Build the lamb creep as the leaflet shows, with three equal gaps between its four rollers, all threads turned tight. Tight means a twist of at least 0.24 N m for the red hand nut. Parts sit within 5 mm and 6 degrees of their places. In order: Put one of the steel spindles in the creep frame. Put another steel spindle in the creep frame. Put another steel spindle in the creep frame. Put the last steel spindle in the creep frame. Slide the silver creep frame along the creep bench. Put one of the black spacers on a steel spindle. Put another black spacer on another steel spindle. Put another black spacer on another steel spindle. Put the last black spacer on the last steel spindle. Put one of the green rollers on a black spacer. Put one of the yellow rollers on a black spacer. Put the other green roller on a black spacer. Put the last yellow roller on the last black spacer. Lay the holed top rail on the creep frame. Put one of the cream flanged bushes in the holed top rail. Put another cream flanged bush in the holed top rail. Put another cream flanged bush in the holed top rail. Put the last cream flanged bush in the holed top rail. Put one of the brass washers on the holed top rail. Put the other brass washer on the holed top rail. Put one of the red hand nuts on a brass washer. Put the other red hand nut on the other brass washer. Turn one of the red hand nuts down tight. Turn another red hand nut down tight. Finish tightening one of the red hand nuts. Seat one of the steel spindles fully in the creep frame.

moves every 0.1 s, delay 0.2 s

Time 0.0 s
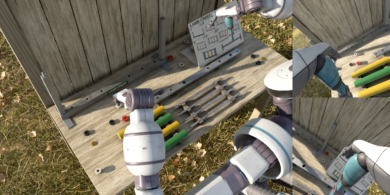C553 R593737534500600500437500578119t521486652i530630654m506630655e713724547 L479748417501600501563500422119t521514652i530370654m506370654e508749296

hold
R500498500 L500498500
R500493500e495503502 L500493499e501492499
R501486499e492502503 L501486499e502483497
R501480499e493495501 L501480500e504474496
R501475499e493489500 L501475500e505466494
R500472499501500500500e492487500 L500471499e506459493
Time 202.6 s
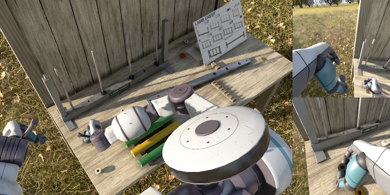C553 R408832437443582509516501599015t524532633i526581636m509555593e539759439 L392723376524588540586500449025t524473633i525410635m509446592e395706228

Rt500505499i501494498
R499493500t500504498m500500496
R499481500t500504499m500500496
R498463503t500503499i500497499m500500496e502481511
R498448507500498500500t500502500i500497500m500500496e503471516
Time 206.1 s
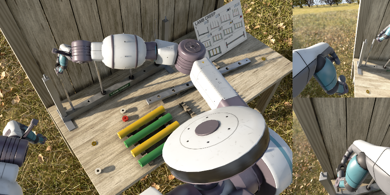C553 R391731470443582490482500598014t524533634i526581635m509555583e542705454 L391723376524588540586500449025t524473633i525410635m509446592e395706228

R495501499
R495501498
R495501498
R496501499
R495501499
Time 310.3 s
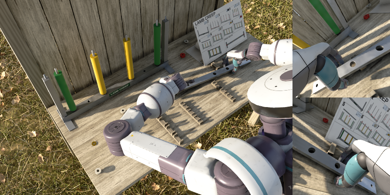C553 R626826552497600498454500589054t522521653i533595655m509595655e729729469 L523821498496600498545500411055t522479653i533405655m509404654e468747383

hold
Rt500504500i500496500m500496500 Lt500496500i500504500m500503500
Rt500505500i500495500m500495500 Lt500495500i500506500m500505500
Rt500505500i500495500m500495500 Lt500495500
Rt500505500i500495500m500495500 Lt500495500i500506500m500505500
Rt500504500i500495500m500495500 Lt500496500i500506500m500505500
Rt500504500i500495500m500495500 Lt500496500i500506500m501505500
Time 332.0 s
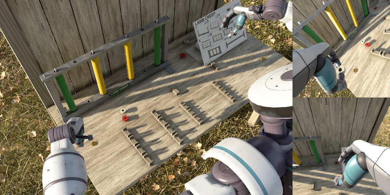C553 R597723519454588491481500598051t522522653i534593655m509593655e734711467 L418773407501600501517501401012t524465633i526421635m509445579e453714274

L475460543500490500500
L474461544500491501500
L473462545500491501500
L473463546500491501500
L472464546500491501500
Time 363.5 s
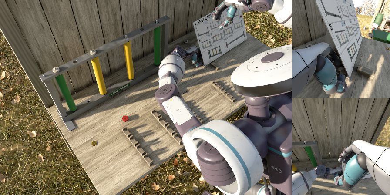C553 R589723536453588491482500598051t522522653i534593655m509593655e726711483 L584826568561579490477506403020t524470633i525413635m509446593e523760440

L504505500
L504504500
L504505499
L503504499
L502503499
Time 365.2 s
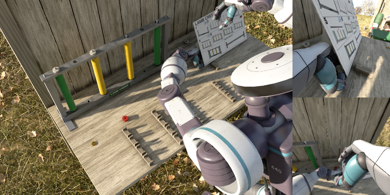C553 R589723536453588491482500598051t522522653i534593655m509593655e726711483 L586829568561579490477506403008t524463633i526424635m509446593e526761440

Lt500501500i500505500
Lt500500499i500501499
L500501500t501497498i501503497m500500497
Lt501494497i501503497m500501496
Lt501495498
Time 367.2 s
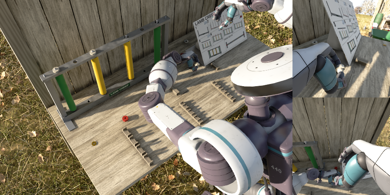C553 R589723536453588491482500598051t522522653i534593655m509593655e726711483 L574824552560579490477506403006t524461633i527427636m509444578e497762427

L493499454e459496470
L494505454
L494508456
L495510462
L496508470
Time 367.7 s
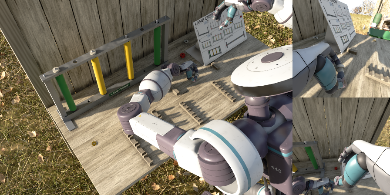C553 R589723536453588491482500598051t522522653i534593655m509593655e726711483 L571825528560579490477506403006t524461633i527427636m509444578e476760411

L497506479e489500487
L498505487
L499502494
hold
hold
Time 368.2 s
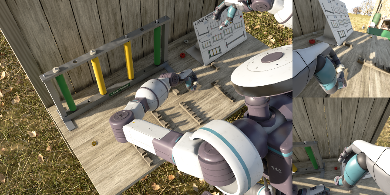C553 R589723536453588491482500598051t522522653i534593655m509593655e726711483 L570828518561579490477506403006t524461633i527427636m509444578e471761404

hold
L500501500
L500502500
L500503500
L500503501
L500504501
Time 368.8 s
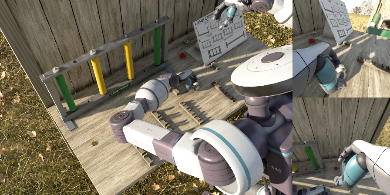C553 R589723536453588491482500598051t522522653i534593655m509593655e726711483 L570829518561579490476505403006t524461633i527427636m509444578e471761404

L500504500
hold
hold
hold
hold
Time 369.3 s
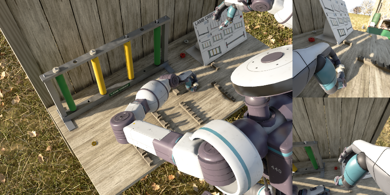C553 R589723536453588491482500598051t522522653i534593655m509593655e726711483 L570830518561579490476505403006t524461633i527427636m509444578e471762404

L500500500503497500500
L500500500505495499500
L499500499506495498500i501507496
L500500499506496498500
L500500500504497499500e497500495
hold
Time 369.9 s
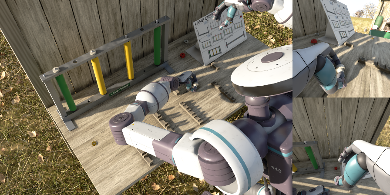C553 R589723536453588491482500598051t522522653i534593655m509593655e726711483 L569830518562578498482512402006t524461633i527427636m509444578e469763401

L500499500
hold
hold
hold
hold
hold
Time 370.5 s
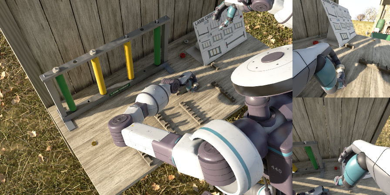C553 R589723536453588491482500598051t522522653i534593655m509593655e726711483 L570830518563578501484515402006t524461633i527427635m509444578e469763401

hold
Lt500498499i501503498
Lt499500500i500501500
Lt500501500i500499500
Lt500501500
Lt501502500i500498500
Lt500502500
Lt500505500i499495500m500500501
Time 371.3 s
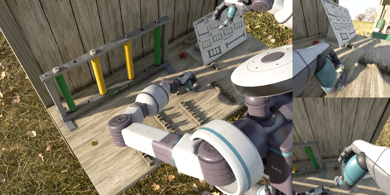C553 R589723536453588491482500598051t522522653i534593655m509593655e726711483 L570830518563578501484515402007t524462633i527426636m509444578e469763401

Lt500507500i499490499m500501507
Lt500509501i499488500m500502509
Li499492500m500502509
Lm500500507
L500500500m500499505
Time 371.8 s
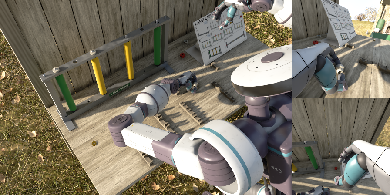C553 R589723536453588491482500598051t522522653i534593655m509593655e726711483 L570830518563578501484515402022t525472633i526413635m509447587e469763401

Lt499501500m500499504
hold
L500500500
L500499500
hold
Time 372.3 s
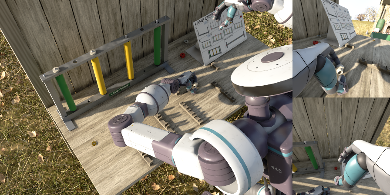C553 R589723536453588491482500598051t522522653i534593655m509593655e726711483 L570830518563578501484515402024t524473633i525413635m509446593e469763401

hold
Lt500499500
Lt500498500
L499498500
L497494500
L493488500
L489481500
L488480500e489488496
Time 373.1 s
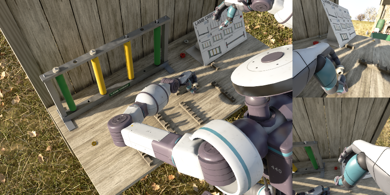C553 R589723536453588491482500598051t522522653i534593655m509593655e726711483 L568827518563578502484515402022t524472634i525413635m509446593e468761400

L490483499e491489497
L494490499500500499500e494493498
Le497497499
hold
hold
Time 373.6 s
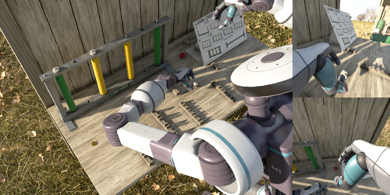C553 R589723536453588491482500598051t522522653i534593655m509593655e726711483 L564820518563577502484515402022t524472634i525413635m509446593e464757399

hold
Rt500499500i500502500m500499499
Rt500492502i498511502m499488494
Rt499479502i494523502m498473476
Rt500471500i493526500m499464453
Rt500473497i493524496m501475447
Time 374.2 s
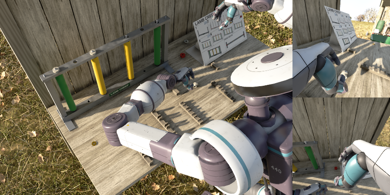C553 R589723536453588491482500598063t521509655i530611657m507572639e726712483 L564820518563577502484515402022t524472634i525413635m509446593e464757399

Ri493514496m501489468
Rt500492498m501499486
Rm500500495
hold
R499507500499498501500t500508501i499497501 L495496497500499500500
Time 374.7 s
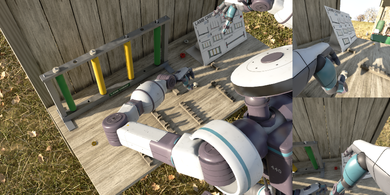C553 R589723536453588491482500598085t521486652i522630653m508555595e726712483 L564820518563577502484515402022t524472634i525413635m509446593e464757399

R497520499498494502500t500512502i499494502 L486489491499496501500
R494537497497489503500t500512501i500491502 L474480482499493501500
R490552496496484505500t500510500i500489501 L464471474498490501500
R488562495496481507500t500509500i500489500 L458467469498488501500
R487566496495481507500t500510500i500490500 L456465469498488501500e473491449
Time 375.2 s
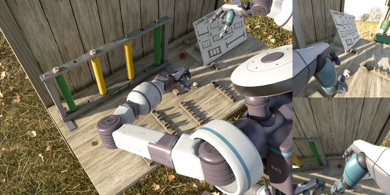C553 R586737534452586481467503594067t521500654i521619655m508555593e728711480 L555813511562578506493513401022t524472634i525413635m509446593e456753389

R487566496495481507500t500509499i500490500 L456465469497488501500e475487450
R487566497495480507500t500510494i500490497 L456464470497488501500e478484451
R488567496495480507500t502511487i501490492 L457465469497488501500e480483451
R487566496494480507500t502510484i502491487 L457465469497488501500e482479453
R486566496495481507500t502506487i503491484 L456465468497488501500e484477453
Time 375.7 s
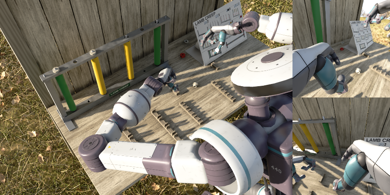C553 R580771531454577457436505577041t522516648i522602652m508555593e725722483 L532794495558580517516510402022t524472634i525413635m509446593e444747362

R486566496495481506500t501505491i502491488 L456465469497488501500e486476454
R486567495495480506500t500505496i501496494 L456465469497488501500e488474454
R486566494495480506500t500501499i500501501 L457465469497488501500e490472455
R487559493497483505500t500506498i500496498m500500498 L456464469497488501500e493471455
R489549490498488504500t500498500i500498499m500499500 L456465468497488501500e496471456
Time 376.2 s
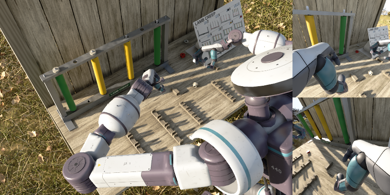C553 R572808527466566433412502547027t524525634i524592637m508555593e707751487 L507775478551582527540506408022t524472634i525413635m509446593e437735337

R491533490499494502500t500501500 L456464468497488501500e498471456
R495523490500497500500i500501500m500500501 L457464468497488501500e500473456
R497512494 L457465469497489501500e503474459
R499506497 L456465469497488501500e505475459
L457465470497488501500e506477460
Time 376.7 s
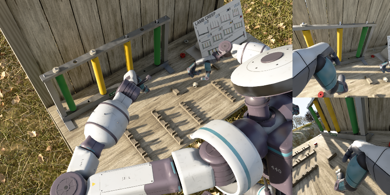C553 R569822523470564429408500538025t524527634i525589635m508554593e698763487 L487758463543584534557503418022t524472634i525413635m509446593e437721314

L457465469497488501500e508479462
L457464469497488501500
L456464469497488501500
L456465470497488501500
L456465470497487501500
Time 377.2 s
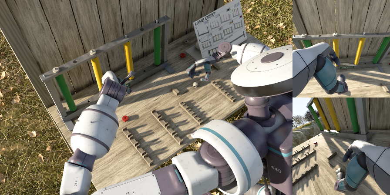C553 R569822523470564429408500539025t524527634i525589635m508554593e698763487 L464740447534586539574501432022t524472634i525413635m509446593e442710295

L461468473497488501500
L468473477497491501500
L475481484498493501500
L483487489499495501500
L490492494499497501500
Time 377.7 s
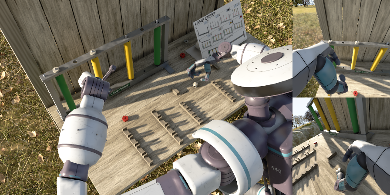C553 R569822523470564429408500539025t524527634i525589635m508554593e698763487 L444724433525588541586500448022t524472634i525413635m509446593e446706284

hold
hold
hold
hold
hold
L500501500
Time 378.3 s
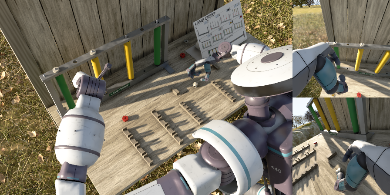C553 R569822523470564429408500539025t524527634i525589635m508554593e698763487 L443723432524588541586500450022t524472634i525413635m509446593e447706284

hold
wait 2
R499506497499500500500
R497512493498500501500
R496517489498500501500
R495517489498500501500
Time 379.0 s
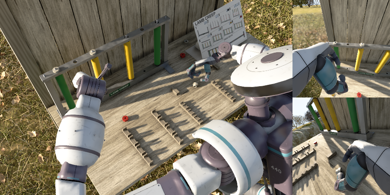C553 R568825521470563428408500539025t524527634i525589635m508554593e698765486 L443723432524588541586500450022t524472634i525413635m509446593e447706284

R496514491
R498510494
R499504498
hold
hold
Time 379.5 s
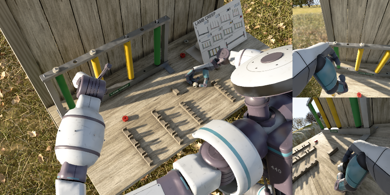C553 R567830518470562427408500539025t524527634i525589635m508554593e696769485 L443723432524588541586500450022t524472634i525413635m509446593e447706284

hold
Rt500504499i500497500
Rt500505499i500495500
Rt500505500
Ri500495500
Ri500495500
Rt500501500
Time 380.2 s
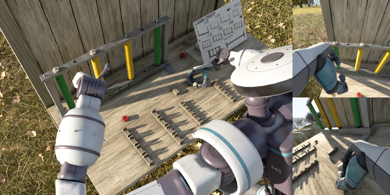C553 R567830518470562427408500539017t524532633i525584635m508554593e696769485 L443723432524588541586500450022t524472634i525413635m509446593e447706284

Rt500502500i500495501
Rt500503500i500500501
Rt500501499i500499499
Rt501503498i501496497m500500497
Rt501506497i502492496m500499496
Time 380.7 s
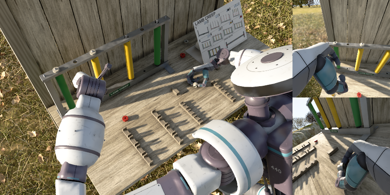C553 R567830518470562427408500539014t524534634i526581636m508554593e696769485 L443723432524588541586500450022t524472634i525413635m509446593e447706284

hold
R500499499t500508498i501492498m500500496
R500496499502500499500m501500496
R500492500505500498500m501500496
R500490500509500497500i501492497m500500496e509482505
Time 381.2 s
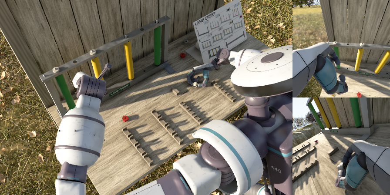C553 R567830517470563428408500538012t524534633i526579635m508554587e697768485 L443723432524588541586500450022t524472634i525413635m509446593e447706284

R500491500513500495500
R500493500517500492500m500500496
R500496499520500491500
R500496499522500491500m500501497
R500497499522500491500
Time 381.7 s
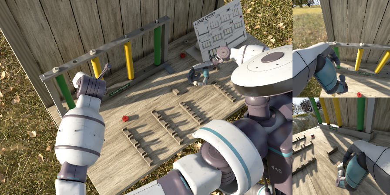C553 R567827518478581446408500538012t524534633i526579635m509554581e702758488 L443723432524588541586500450022t524472634i525413635m509446593e447705284

R500497499522500490500
R499498498522500490500m500501499
R499498499522500491500
R499499499522500491500
R499499499522500491500
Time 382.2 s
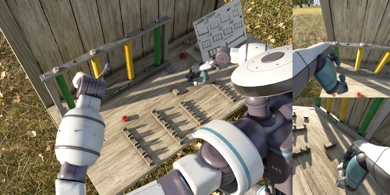C553 R568826519492598482408500539013t524534633i526579635m509556579e704751490 L443723432524588541586500450022t524472634i525413635m509446593e447705284

R499500498522500490500
R500500498523500490500
R500500499523500490500
R499501499522499490500
R499502499522499490500
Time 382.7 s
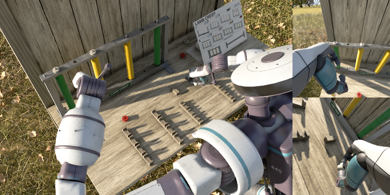C553 R568826520508597521408499539013t524535633i526579635m509556579e702756489 L443723432524588541586500450022t524472634i525413635m509446593e447705284

R499504499522500490500
R500506499520500491500e485519498
R500508499515500493500
R500508500510500495500
R500507500505500497500
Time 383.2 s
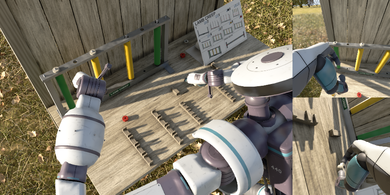C553 R568827521521583552408499538013t524535633i526579635m509556579e695765488 L443723432524588541586500450022t524472634i525413635m509446593e447705284

R501505500503500498500
R501503500
hold
hold
Rt501506498i501494498
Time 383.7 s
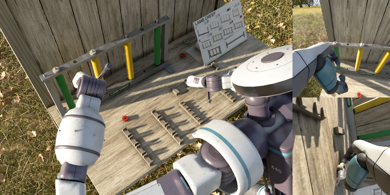C553 R568829521523579557408500539013t524535633i526579635m509556579e694767487 L443723432524588541586500450022t524472634i525413635m509446593e447705284

R500501500t500502499i500498499
Rt500499500i500501500
hold
Rt500499500
Rt500499500i500501500
Rt500496500i500503500
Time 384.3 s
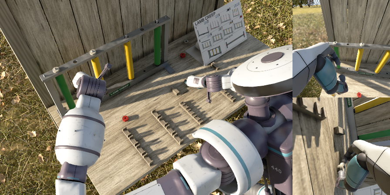C553 R568829521523579557408500538015t524533634i526581635m509556579e694767487 L443723432524588541586500450022t524472634i525413635m509446593e447705284

R500500500499500500500t500492499i499508499m500499504
R500500500496500502500t500493500m500500507
R500499500493500503500t500498500i499505500m500500507
R501499500487500506500m500500507
R501499501481500508500m500499506
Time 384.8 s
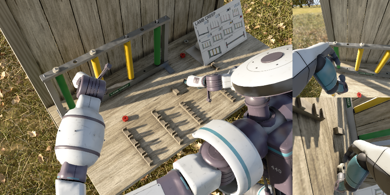C553 R568829521521583551408500538026t524526633i525589635m509555586e695766487 L443723432524588541586500450022t524472634i525413635m509446593e447705284

R502498502478500509500m500499506
R502498502477500510500
R502498502477500510500e513477504
R502499502478500510500
R501499501482500508500
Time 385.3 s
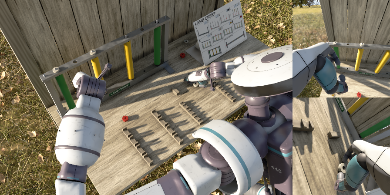C553 R568829520507598516408500538024t524527633i525589635m509554593e701757489 L443723432524588541586500450022t524472634i525413635m509446593e447705284

R501500501487500506500
R500500501493500504500
hold
hold
hold
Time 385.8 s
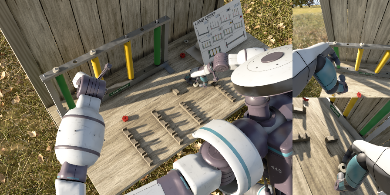C553 R568829519499600500408499538024t524527633i525589635m509554593e704752489 L443723432524588541586500450022t524472634i525413635m509446593e447705284

Rt500504500i500496500
Rt500505500i500495500
Ri501495500
Rt500503500i501495500
Ri501495500
Rt500502500i500495500
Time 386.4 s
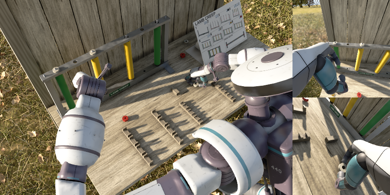C553 R568829519499600500408499538016t524532633i526583635m509554593e704752489 L443723432524588541586500450022t524472634i525413635m509446593e447705284

Rt500502500i500495500
Rt500500499i500499499
Rt501503498i501496498m500500497
R500500500t501507497i501494497m500499496
R500493500
R499481500t500508498i501492497m500500496
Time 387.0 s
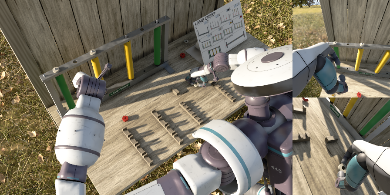C553 R568829519499600500408499538013t524533633i526579635m509554591e704752489 L443723432524588541586500450022t524472634i525413635m509446593e447705284

R495465499500502500500i501491497m500500496
R488451497499503500500m500500496
R479444495499505500500m500500496e487492513
R470444493500506499500e476498517
R465447490500507499500m500500496e467504519
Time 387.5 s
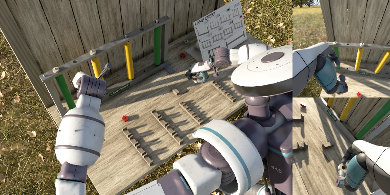C553 R565813519499600500409499541011t524534633i526579635m509554585e702748492 L443723432524588541586500450022t524472634i525413635m509446593e447705284

R462449491500508500500e460507520
R461451492500509500500m500501497e455506521
R459451494500509500500
R458452497500508500500
R457454501500508499500m500501499
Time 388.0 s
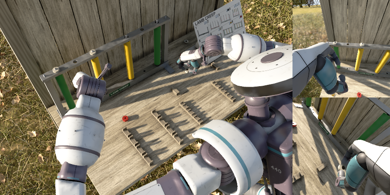C553 R547786514499600500416499554012t524535633i526579635m509554580e681751502 L443723432524588541586500450022t524472634i525413635m509446593e447705284

R456454504500508499500
R454455507501508500500e439487517
R454457510501507500500e440483515
R454459513501507500500e441481512
R453461515500507500500e440481508
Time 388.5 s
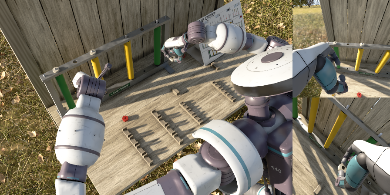C553 R522760516499600500425500566012t524535633i526579635m509556579e650746511 L443723432524588541586500450022t524472634i525413635m509446593e447705284

R452460517501507500500e441478505
R453462518501507500500e444474503
R453463519501507500500e447472501
R453462520501507501500e448470498
R452463520501506501500
